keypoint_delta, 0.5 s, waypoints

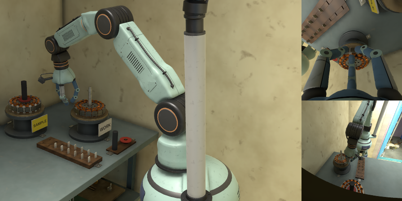R -307 632 1546, 15 99 7, 9 -8 99, 19, tips 0 -18 146, 15 9 147, -15 9 147. Base. Camera 806, 3 37 93, 100 -7 0

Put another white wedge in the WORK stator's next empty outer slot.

R497603378489500486445506487t500500500i500500499m500499501
